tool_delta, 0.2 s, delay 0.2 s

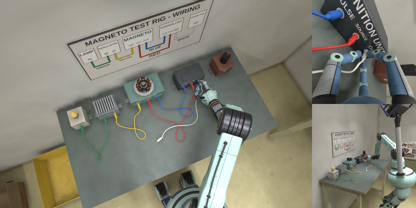R 268 1141 504, -32 37 87, 75 -46 47, 16, tips 0 -15 145, 13 9 145, -15 7 146. Base. Camera 2003, 1 95 32, 100 -1 0

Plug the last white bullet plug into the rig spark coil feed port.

R500500489501498500506t500497502i503501501m499502500
